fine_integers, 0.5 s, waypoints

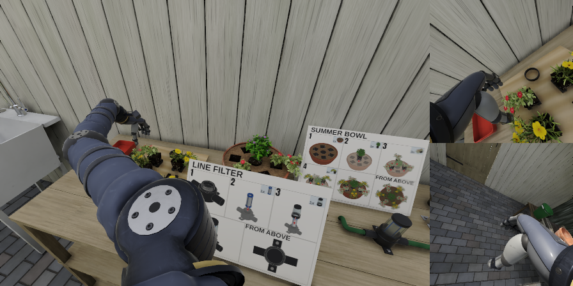R 254 -633 367, 4 4 -100, 58 -82 -1, 86, tips 15 -4 124, 21 97 126, 4 97 125, -13 98 122, -28 98 106. L -1 893 166, 3 -2 -100, -59 -81 0, 72, tips 15 -3 125, 21 -90 125, 4 -90 125, -13 -91 122, -27 -93 108. Base. Head 70 35. Camera 80 82 649, 28 77 -57, 94 -34 0
25414,-63273,36738,-29691,-9440,-776,8579,1490,-379,12435,2116,9695,12572,377,9705,12541,-1258,9795,12178,-2751,9778,10576,-73,89337,16640,29716,-9723,499,7201,1502,-322,12473,2103,-9019,12539,369,-9027,12530,-1258,-9126,12184,-2749,-9260,10801,0,0,0,12254,6118

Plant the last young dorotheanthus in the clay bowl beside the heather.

25442,-63237,36755,-29695,-9441,-770,8582,1496,-372,12437,2112,9710,12570,381,9720,12541,-1254,9809,12177,-2746,9796,10580,3112,87297,11122,29798,-9468,492,7245,1513,-292,12471,2101,-9059,12538,366,-9027,12531,-1261,-9128,12187,-2755,-9260,10820,-4,-1,2,12250,6118
